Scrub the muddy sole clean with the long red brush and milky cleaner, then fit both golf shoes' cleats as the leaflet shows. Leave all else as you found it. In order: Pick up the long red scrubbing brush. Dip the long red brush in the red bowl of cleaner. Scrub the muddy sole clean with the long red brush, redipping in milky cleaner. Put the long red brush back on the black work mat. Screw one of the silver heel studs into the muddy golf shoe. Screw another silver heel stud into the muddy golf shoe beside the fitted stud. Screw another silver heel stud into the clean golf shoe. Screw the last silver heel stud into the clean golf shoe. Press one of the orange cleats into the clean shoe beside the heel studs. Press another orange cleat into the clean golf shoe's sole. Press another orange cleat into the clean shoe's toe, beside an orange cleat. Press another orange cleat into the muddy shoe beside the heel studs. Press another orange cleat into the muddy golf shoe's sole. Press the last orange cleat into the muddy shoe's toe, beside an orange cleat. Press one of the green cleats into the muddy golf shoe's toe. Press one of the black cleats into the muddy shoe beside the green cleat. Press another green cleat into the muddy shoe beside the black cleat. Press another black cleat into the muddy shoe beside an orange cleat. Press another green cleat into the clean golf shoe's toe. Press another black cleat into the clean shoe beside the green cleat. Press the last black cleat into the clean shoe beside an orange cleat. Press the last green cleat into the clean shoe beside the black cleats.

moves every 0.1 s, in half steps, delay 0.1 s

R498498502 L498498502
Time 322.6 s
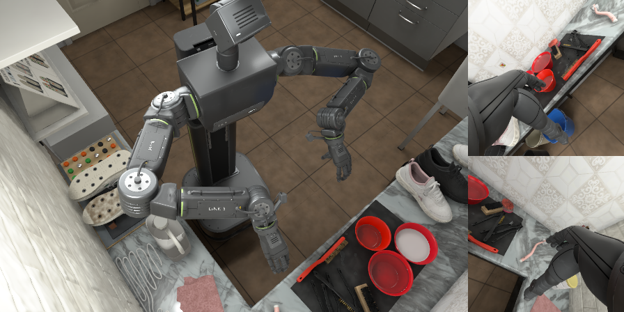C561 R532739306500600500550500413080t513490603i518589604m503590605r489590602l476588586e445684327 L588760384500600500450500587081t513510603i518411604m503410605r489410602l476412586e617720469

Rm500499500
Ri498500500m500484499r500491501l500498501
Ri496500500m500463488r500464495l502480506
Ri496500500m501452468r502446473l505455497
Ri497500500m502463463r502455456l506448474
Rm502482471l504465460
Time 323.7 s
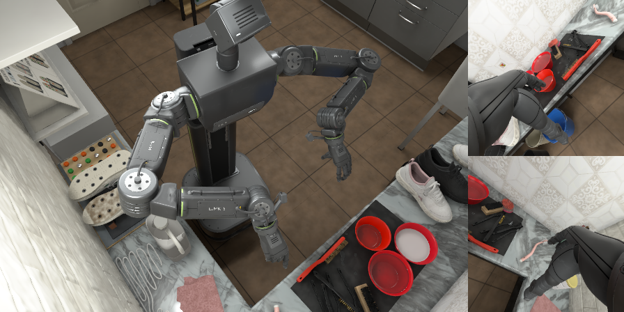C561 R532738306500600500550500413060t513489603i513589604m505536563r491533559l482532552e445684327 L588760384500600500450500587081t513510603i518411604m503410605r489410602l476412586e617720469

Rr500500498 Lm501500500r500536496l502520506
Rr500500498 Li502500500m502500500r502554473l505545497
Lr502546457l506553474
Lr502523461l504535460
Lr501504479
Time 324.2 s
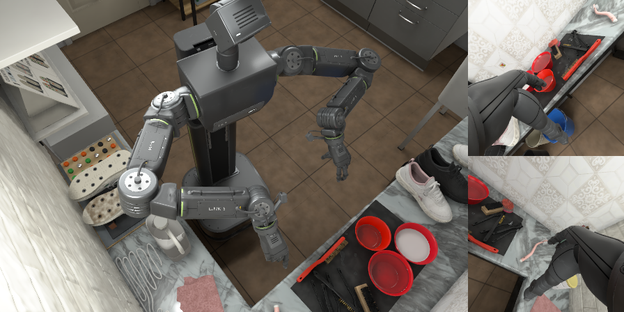C561 R532738306500600500550500413061t513489603i513589604m505537562r491533556l482533550e445684327 L588760384500600500450500587081t513510603i520411604m505410605r491467565l482468567e617720469

Ll500499486
Lr500500496l500499496
R498494500 L498494500r500500496l500500498
R498484500e502486500 L498484500e500486498
R498466502e502468500 L498466500e500468498
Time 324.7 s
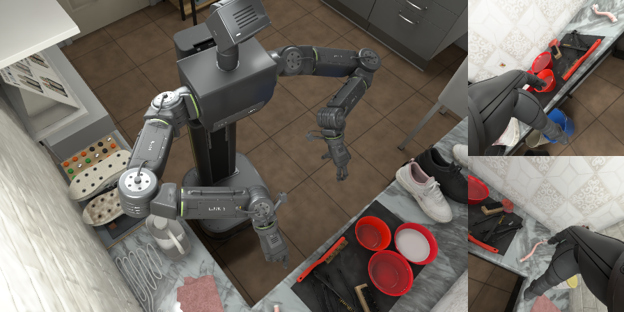C561 R532738306500600500550500413061t513489603i513589604m505537562r491533556l482533550e445683327 L588759384500600500450500587081t513511603i520411604m505410605r492467556l482467551e617720469

R498448502e502452500 L498448502e500452498
R496438502e500446500 L498438502e500446498
R498432502e500442500 L498432502e502444498
R498438502e502444500 L498438502e500444498
R498442502e502444500 L498442502e500446498
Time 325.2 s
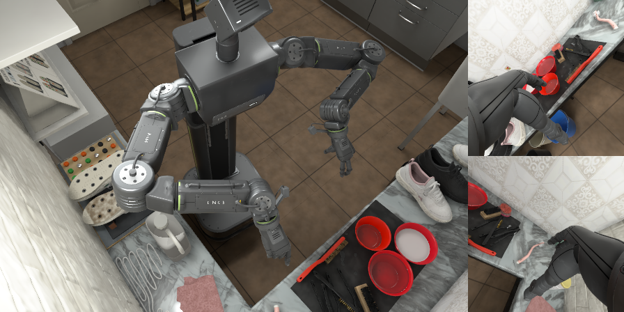C561 R532726306500600500550500413061t513489603i513589604m505537562r491533556l482533550e444672327 L588747384500600500450500587081t513511603i520411604m505410605r492467555l482467550e617708469

R498446502e502446500 L498446502e500448498
R498448502e502448500 L498448502e500450498
R498448502e502450500 L498448502e500450498
R498452500e502452500 L498452502e500452498
R498462500e502458498 L498462500e498456498
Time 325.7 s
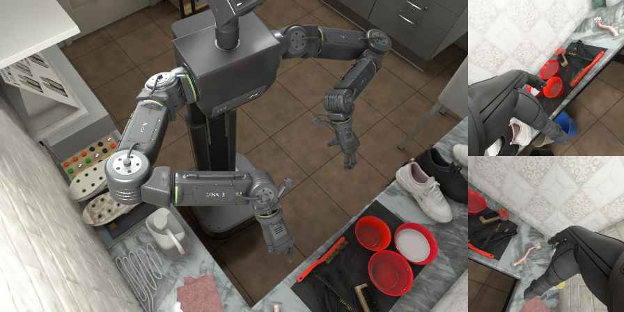C561 R532715306500600500550500413061t513489603i513589604m505537562r491533556l482533550e444661327 L588736384500600500450500587081t513511603i520411604m505410605r492467555l482467550e617697469

Re502472498 Le498472498
R498490502
hold
hold
B500501500
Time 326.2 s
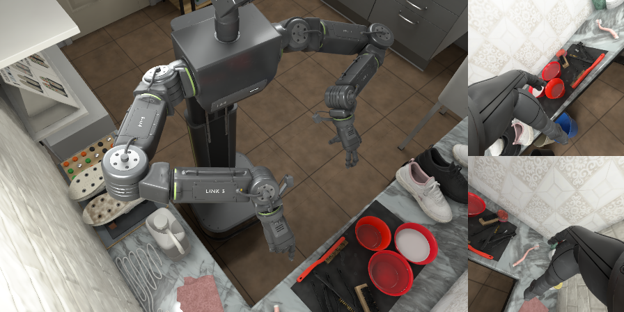C561 R532712306500600500550500413061t513489603i513589604m505537562r491533556l482533550e445657327 L588734384500600500450500587081t513511603i520411604m505410605r492467555l482467550e617694469

B503506499
B508515497
B514526494
B520536492
B524544490
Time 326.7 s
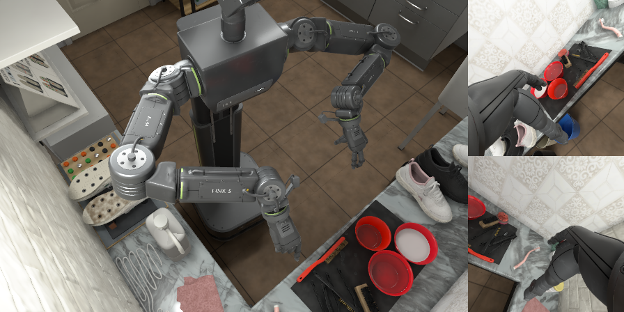C561 R540712306500600500549500413061t513489603i513589604m505537562r491533556l482533550e455657328 L597733382500600500451500587081t513511603i520411604m505410605r492467555l482467550e629694467

B528551489
B530556488
B532559487
B532560487
B532559487
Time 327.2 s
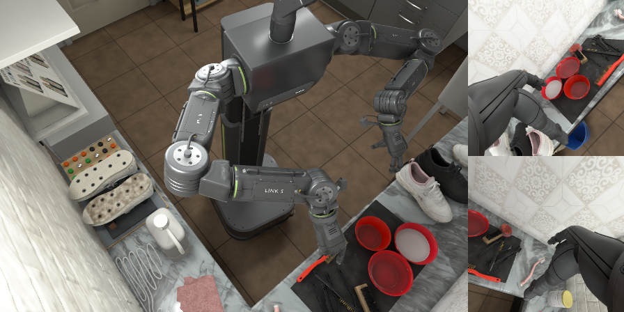C561 R568712304500600500545500411061t513489603i513589604m505537562r491533556l482533550e482657330 L629733378500600500455500589081t513511603i520411604m505410605r492467555l482467550e663694461

B530555488
B528550489
B524544490
B519536492
B514527494
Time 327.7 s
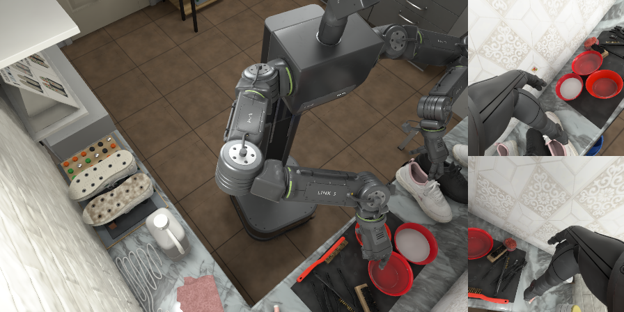C561 R592712301499600500541500409061t513489603i513589604m505537562r491533556l482533550e506657331 L656734373500600500459500591081t513511603i520411604m505410605r492467555l482467550e692694455

B509516497
L492496502
hold
hold
hold
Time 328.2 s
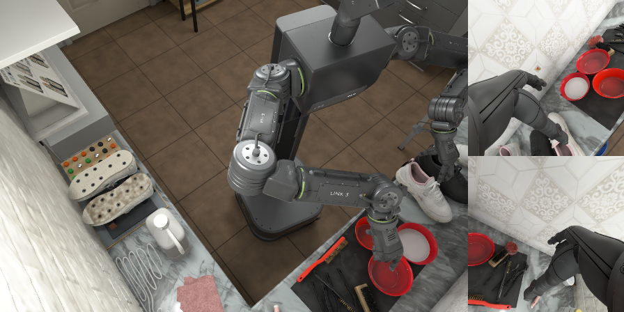C561 R595712301500600500541500409061t513489603i513589604m505537562r491533556l482533550e510657331 L658733373500600500459500591081t513511603i520411604m505410605r492467555l482467550e697694454

R504500502
hold
hold
hold
hold
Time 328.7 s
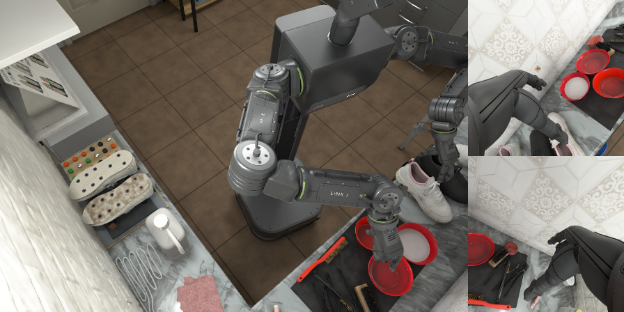C561 R596712301500600500541500409061t513489603i513589604m505537562r491533556l482533550e510657331 L659733373500600500459500591081t513511603i520411604m505410605r492467555l482467550e697694454

R490526508t500503501i500497501 L498502498496508496500t500496501i500507501m500504500
R487554515500498500500t500507502i500493502m500500499r500501499l501500499 L502508492494518494500t500491501i500510501m500509500
R479588521t500502500i500499500m499500500l501500500 L504514488490530492500t500489501i500514501m500512500
R475606525t500505501i500496501m500500501 L503516486488538490500t500487500i500512500m500512500
R471618529500498500500t500505500i500495500m500500501e490556494 L499516486486542489500t500488500i500511500m500512500
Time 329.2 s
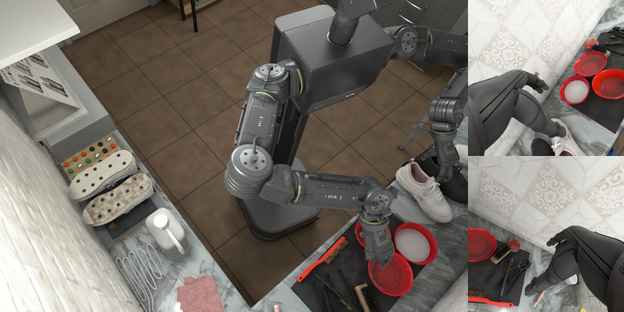C561 R593724304500600500541500409054t513494604i513585605m505537562r491534555l482533550e509663330 L660735370503600495473505596063t513499605i520425606m505422605r492467555l482467550e697693457

R469622531500496500500t500508500i500491500e488556496 L495514486486542489500t500488500i500511500m500512500
R469622529t500511500i500488500e490560496 L488512488484540489500t500493500i500504500m500512500
R469624531500496498500t500511500i500489500e492564500 L484510491482540489500t500494500i500505500m500505500
R469624529t500512500i500489500e494568502 L476508493480540489500t500496500i500504500m500505500
R469626531t500506500i500493500m500500499l500500499e496572504 L472506495480540489500t500496500m500502500
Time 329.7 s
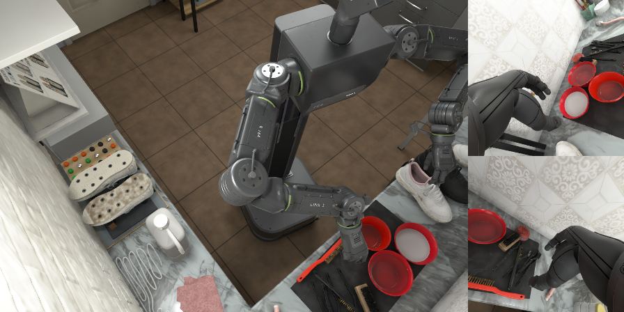C561 R587751310500600500544500410032t513508605i513569606m505537563r491534555l482533550e507676330 L658738367509598481504518598039t513487604i520436606m505435605r492467555l482467550e696691461

R469622529500498500500t501516498i501484498m500500497r500500498l500500498e498572506 L470502497480540489500t499500500i500501500m500501500
R469624531500496500500t499500500i500497500m500500499r500499500l500501500e502572508 L468502497480540489500t500492499i500504499m500505499r500499499l500500499
R471622529t500502500i499500500m500500501r500500501l500500501e502572510 L466502497478538489500t500499500i500500499m500501500r500499500
R471622527l500500501e506570512 L462500497476536491500t501494499i500503499m500503499
R479624519500498500500m500500501e515572513 L460500500472536491500t500502500i500498500m500498500r500500501l501500500
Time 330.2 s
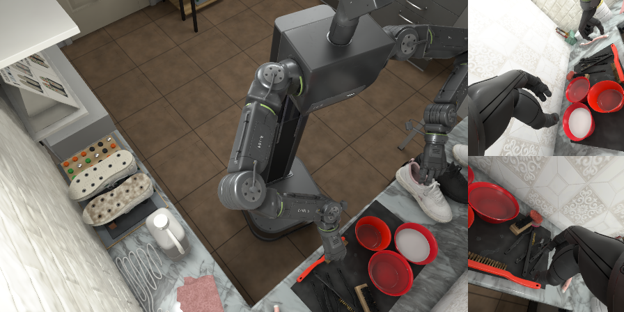C561 R581777315500600500545500411022t513515605i513563605m505537562r492534556l482533550e507691332 L651739365509593464533532589031t513482604i520439605m505439605r492466555l482467550e696691463

R486622509e525574515 L458498500470534491500
R498610492e533568515 L458498500470534493500i500498501
R505590484e537556513 L458498500470532493500
R507556484e528534509 L462500499466528493500
L466504497462522495500
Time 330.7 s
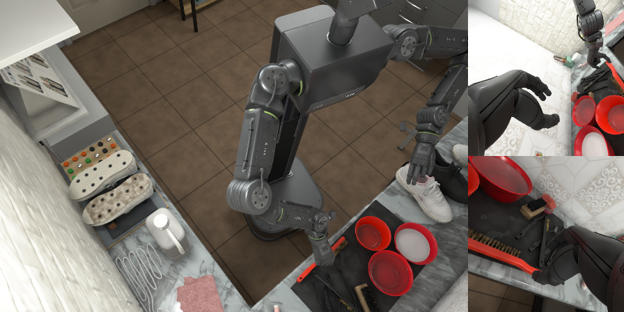C561 R580799314499600501546501411022t513515605i513563605m505537563r492534556l482533550e513704334 L643738364503582442554547570034t513484604i520437606m505438605r492466556l482467550e695694465

R500506498498500498500 L468506497458516498500
L468508497456512500500
L472508497454506500500
L476510497454502500500
R500498500 L482512497456494500500
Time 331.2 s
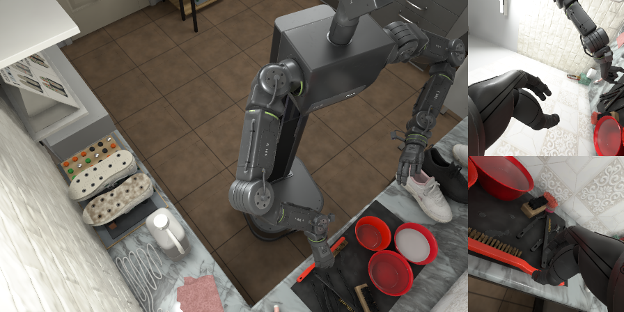C561 R580800314500600500546500411022t513515605i513563605m505537563r492534556l482533550e513705335 L636738362497559419560566546034t513484604i520437606m505438605r492466556l482467550e681716475

L482516497458486502500
L482514497458480502500
L480514497458478502500e262606513
L478512497460478502500e273576491
L476512495460478500500e303548475
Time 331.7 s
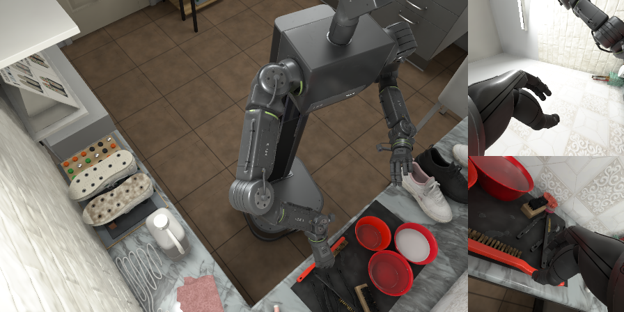C561 R580800314500600500546500411022t513515605i513563605m505537563r492534556l482533550e513705335 L632740361507532406555578530034t513484604i520437606m505438605r492466556l482467550e637742482

L474510493462474497500e337526466
L476508493464472493500e365512463
L476510493466470491500e386504462
L476508495466470491500e406500459
L478508495470474491500e433500463
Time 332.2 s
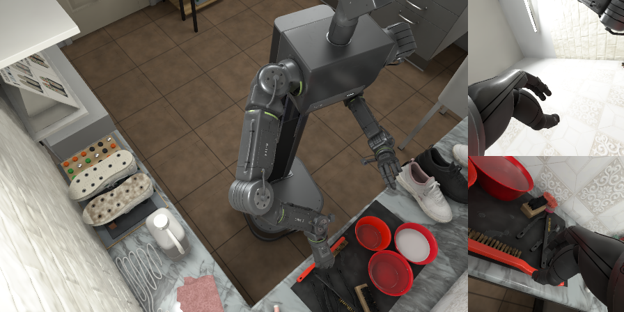C561 R580800314500600500546500411022t513515605i513563605m505537563r492534556l482533550e513705335 L628742359526506404554582519034t513484604i520437606m505438605r492466556l482467550e607745475

L482506497474478493500e457500470
L490504496484486495500
hold
L500500502
hold
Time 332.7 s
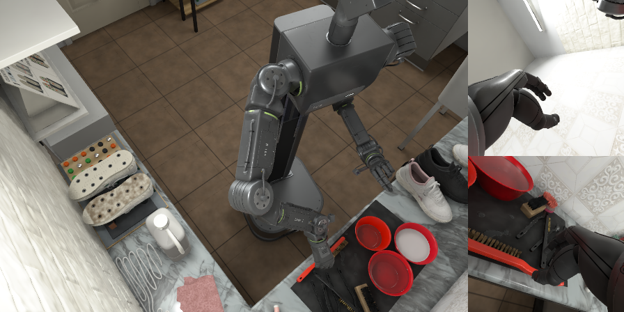C561 R580800313500600500546500411022t513515605i513563605m505537563r492534556l482533550e513705335 L626743358536493407555582515034t513484604i520437606m505438605r492466556l482467550e601745471

hold
hold
hold
R500498502
R500496504 L500500504
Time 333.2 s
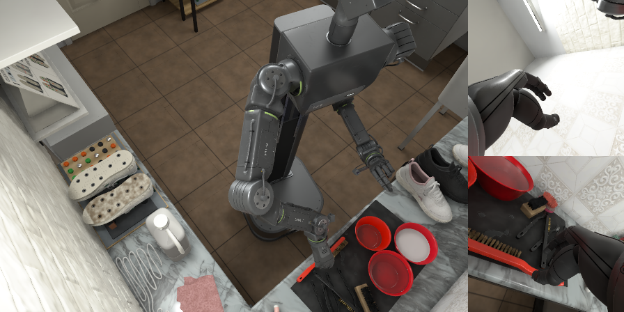C561 R580800314500600500546500411022t513515605i513563605m505537563r492534556l482533550e513705335 L626743358536493407555582515034t513484604i520437606m505438605r492466556l482467550e601745471

hold
hold
hold
R504528500
R506554500500498502500 L502498502
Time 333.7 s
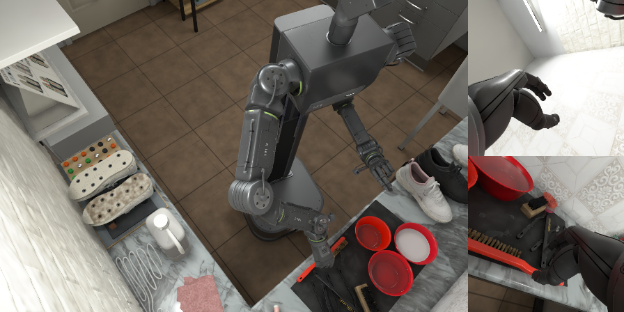C561 R580800314500600500546500411022t513515605i513563605m505537563r492534556l482533550e514706335 L626743358536493407555582515034t513484604i520437606m505438605r492466556l482467550e601745471

R506568502
R504562502e527538517
R500546502e523530513
R500532504e516520509
R500516502
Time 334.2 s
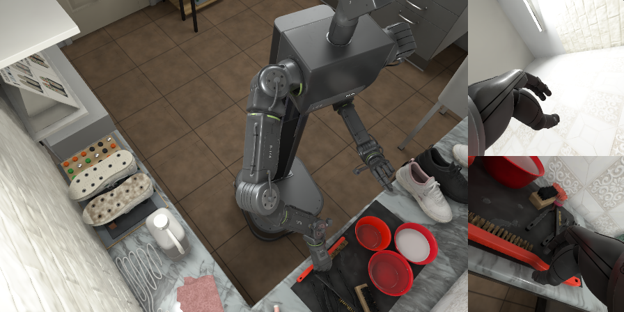C561 R581812313499600500547500412022t513515605i513563605m505537563r492534556l482533550e519713338 L626743358536493407555582515034t513484604i520437606m505438605r492466556l482467550e602745471

hold
R500500502
hold
Rt500506500i500495500
hold
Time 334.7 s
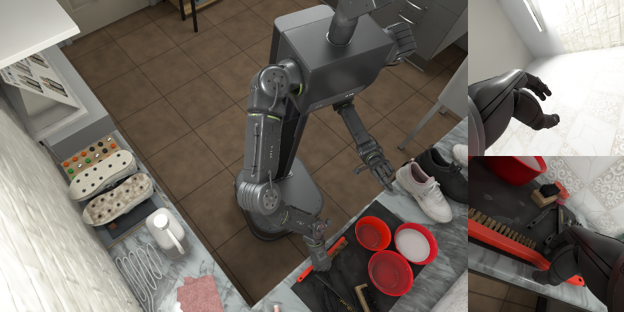C561 R581813314499600500547500412021t513516605i513563605m505537563r492534556l482533550e519714338 L626743358536493407555582515034t513484604i520437606m505438605r492466556l482467550e602745471

Ri500495500
Rt500504500i500495500
Rt500504500i500495500
Rt500504500i500495500
Rt500504500i500495500
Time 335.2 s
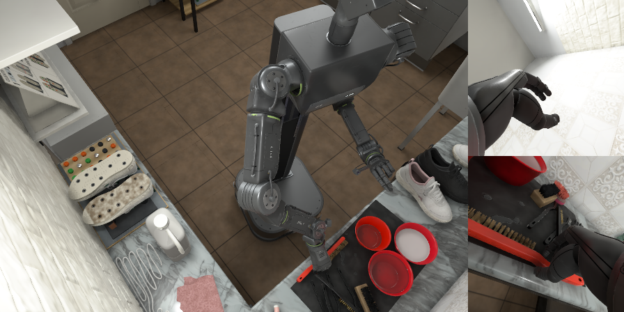C561 R581813314499600500547500412010t513523605i513555605m505536562r492534556l482533550e519714338 L626743358536493407555582515034t513484604i520437606m505438605r492466556l482467550e602745471

Rt500504500i501495500
Rt500505500i501495500
Rt500505500i501495500
Rt500501500i500496500
Rt501508497i501492497m500500499r500500499l500500499
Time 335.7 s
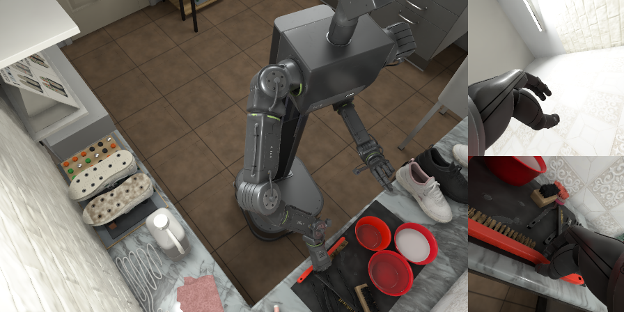C561 R581813314499600500547500412004t513527605i514550606m505536562r492534556l482533550e519714338 L626743358536493407555582515034t513484604i520437606m505438605r492466556l482467550e602745471

R500500502t501516494i502484493m500500497r500500497l500500498
Rt502523490i504479489l501500498
Rm500500497l501500498
Rt502522491i504480491m500500497r500500498l501501498
Rr500500498
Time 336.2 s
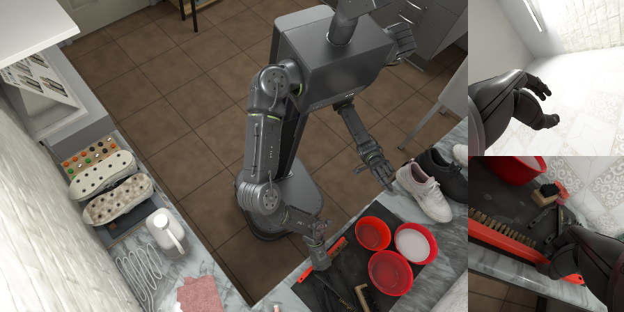C561 R581813314499600500547500412001t513529604i513549605m505537559r492534553l482533547e519714338 L626743358536493407555582515034t513484604i520437606m505438605r492466556l482467550e602745471

Rm500500497r500500498l500500498
hold
Ri504479490m500500497r500500498l500500498
R500496502
R500484502
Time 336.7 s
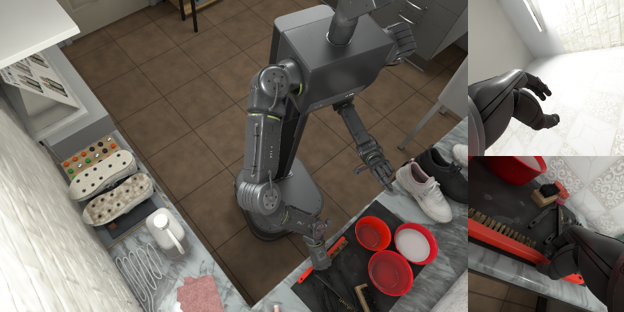C561 R581813314499600500547500412001t513529604i514549605m505537555r492534550l482533545e519714338 L626743358536493407555582515034t513484604i520437606m505438605r492466556l482467550e602745471

R500466500500500498500m500501498r500501498l500501498
R496432500
R490404502e457434474
R484378503e449416472
R484368505r500501499l500501500e447410476
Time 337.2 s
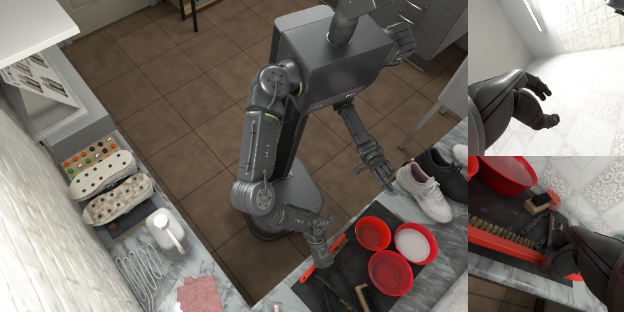C561 R580799313500600500547499411002t512529604i514549605m505538553r492535548l482534543e513705335 L626743358536493407555582515034t513484604i520437606m505438605r492466556l482467550e602745471

R494368510504502496500e451418484
R511378520506506492500e462434489
R531398531511512482500e474456495
R547418538515518473500e486480499
R562432544519522465500e496496500
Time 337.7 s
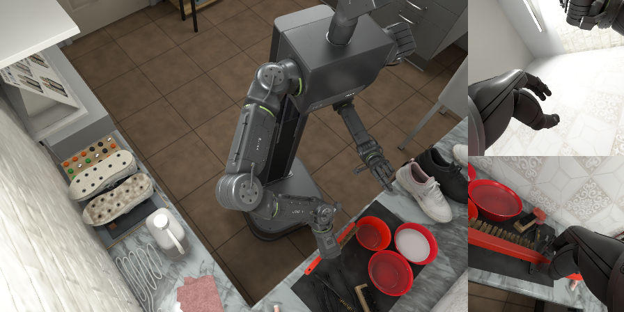C561 R583775318510599504541500409002t512529604i514549605m505538553r492536547l482535543e505692332 L626742358536493407555582515034t513484604i520437606m505438605r492466556l482467550e602745471

R568440547519522463500e506506500
R572444551519522463500e514514499
R574448553519522463500t504521491e518520499
R574448553519524461500e522526501
R574448551519524461500e526526501
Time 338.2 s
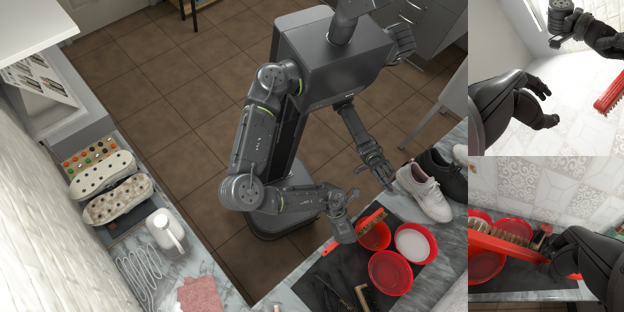C561 R599763328537592513526504403002t512529604i514549605m505538553r492536547l482535543e507695332 L626743358536493407555582515034t513484604i520437606m505438605r492466556l482467550e602745471

R566454548517520465500
R556460540513516471500
R535474527507510482500
hold
R506494506
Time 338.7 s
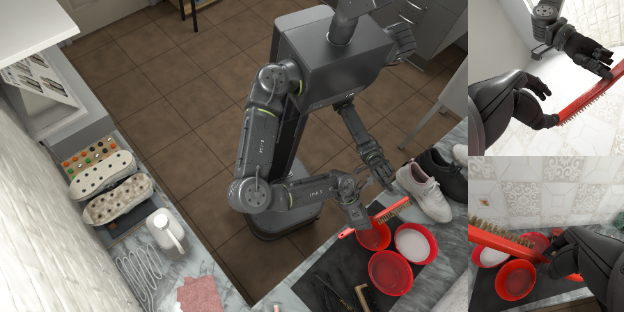C561 R610756335554582516516508402002t513529604i514549605m505538553r492536547l482535543e512699333 L626743358536493407555582515034t513484604i520437606m505438605r492466556l482467550e602745471

hold
hold
hold
L493510482496498502500e501506480
L487518460494496504500e504514460
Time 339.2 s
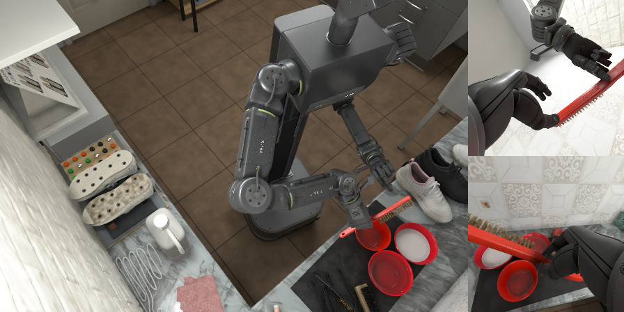C561 R610755335555582516516508402002t513529604i514549605m505538553r492536547l482535543e512699333 L626743358536493407555582515034t513484604i520437606m505438605r492466556l482467550e602745470

L486522442492494504500e512520442
L492520436494494504500e518520439
L500512442e528518447
L508504454e537514461
L511498468e537512473
